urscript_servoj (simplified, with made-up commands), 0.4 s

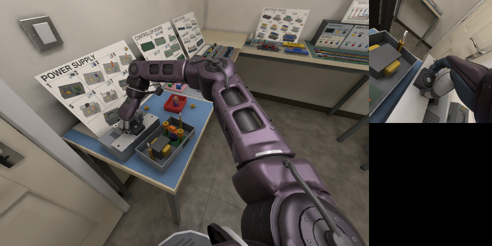R joints 99 27 -109 66 141 -77 -89, 527 -68 90, 0 0 -100, -45 89 0, 43, tips 12 11 104, 20 66 105, 5 67 105, -8 34 51, -18 33 46. Torso joints 600. Base. Head -31 46. Camera 122 -43 482, 60 -36 -72, -51 -86 0
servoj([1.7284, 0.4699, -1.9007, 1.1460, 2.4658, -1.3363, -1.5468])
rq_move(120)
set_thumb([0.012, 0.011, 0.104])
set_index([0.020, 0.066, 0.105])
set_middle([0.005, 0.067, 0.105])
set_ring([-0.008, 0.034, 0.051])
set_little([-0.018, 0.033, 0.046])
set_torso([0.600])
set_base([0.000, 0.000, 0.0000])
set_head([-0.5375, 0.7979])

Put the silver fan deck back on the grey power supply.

servoj([1.8606, 0.6140, -1.9084, 1.3299, 2.4885, -1.3695, -1.4715])
rq_move(167)
set_thumb([0.014, 0.034, 0.100])
set_index([0.019, 0.054, 0.103])
set_middle([0.005, 0.055, 0.102])
set_ring([-0.008, 0.035, 0.047])
set_little([-0.018, 0.034, 0.044])
set_base([0.000, 0.000, 0.0003])
